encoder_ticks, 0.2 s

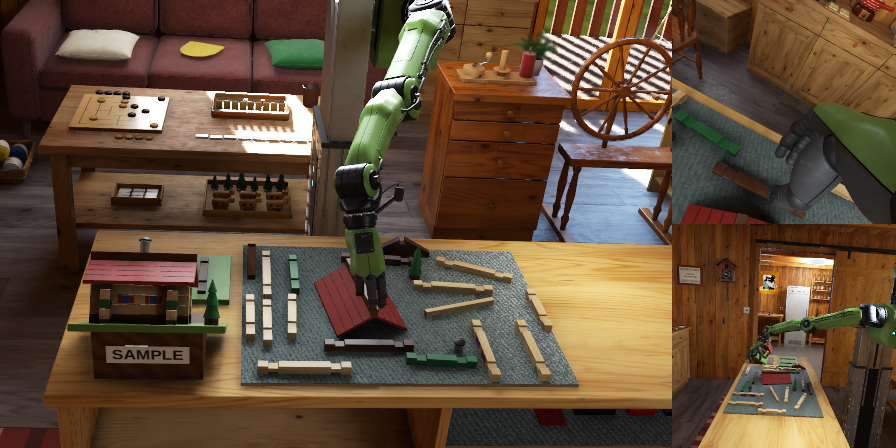R joints -65 62 9 48 151, -127 -799 141, 17 14 -98, -1 -99 -15, 33, tips 15 23 124, 24 71 126, 6 70 125, -10 40 66. Torso joints 763. Base. Camera -419 -2114 1036, 13 86 -49, 99 -11 8
1305,2759,2153,2593,3763,33,15,23,124,24,71,126,6,70,125,-10,40,66,763,0,0,2048

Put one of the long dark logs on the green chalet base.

1304,2762,2144,2606,3766,33,15,23,125,24,70,126,6,70,125,-10,40,66,736,0,0,2048
